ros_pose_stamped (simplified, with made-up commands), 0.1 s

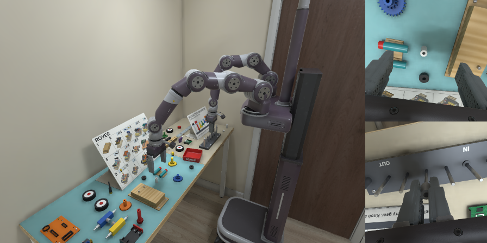R 378 -56 91, 0 0 -100, -1 100 0, 13. L 443 520 121, 0 0 -100, 1 100 0, 90. Base. Camera -64 1141 684, 46 -80 -38, -87 -49 -1
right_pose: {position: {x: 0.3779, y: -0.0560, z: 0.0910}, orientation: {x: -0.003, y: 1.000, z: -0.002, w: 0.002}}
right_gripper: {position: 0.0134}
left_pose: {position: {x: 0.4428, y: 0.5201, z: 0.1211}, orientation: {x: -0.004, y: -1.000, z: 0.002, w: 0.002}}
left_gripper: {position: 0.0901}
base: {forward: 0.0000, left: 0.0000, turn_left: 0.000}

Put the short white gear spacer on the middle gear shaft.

right_pose: {position: {x: 0.3777, y: -0.0561, z: 0.0728}, orientation: {x: -0.003, y: 1.000, z: -0.001, w: 0.001}}
right_gripper: {position: 0.0001}
left_pose: {position: {x: 0.4432, y: 0.5201, z: 0.1200}, orientation: {x: -0.004, y: -1.000, z: 0.002, w: 0.002}}
